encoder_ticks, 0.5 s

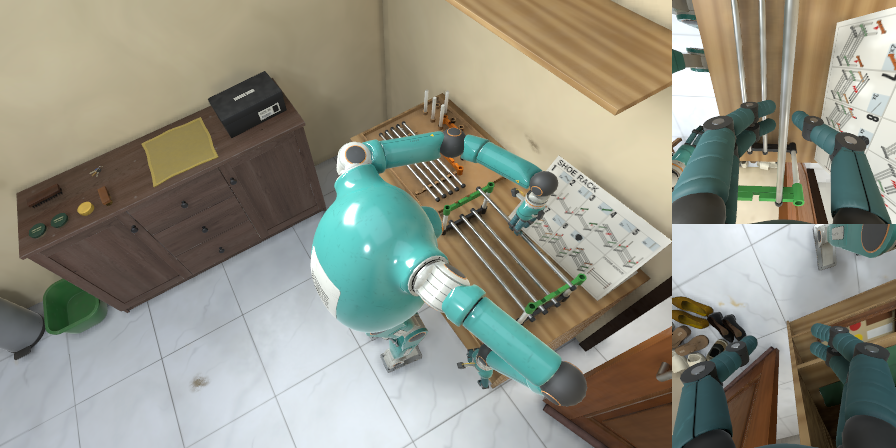R joints 51 86 -118 124 13 -34 26, 124 -393 636, -1 2 -100, 34 94 2, 59, tips 0 -39 145, 12 37 146, -12 37 146. L joints 100 10 -67 67 -98 94 75, 460 -127 927, 0 0 -100, 100 -1 0, 17, tips 0 18 145, 12 -17 147, -12 -17 147. Torso joints 463. Base. Camera -267 -527 2115, 14 53 -84, 88 -46 -14
2626,3023,708,3462,2200,1656,2341,59,0,-39,145,12,37,146,-12,37,146,3180,2164,1286,2811,928,3119,2906,17,0,18,145,12,-17,147,-12,-17,147,463,0,0,2048

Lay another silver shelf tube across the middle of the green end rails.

2626,3023,708,3462,2200,1657,2341,60,0,-39,145,12,38,146,-12,38,146,3122,2384,1309,3127,939,3150,2993,18,0,18,145,12,-17,147,-12,-16,147,463,0,0,2048
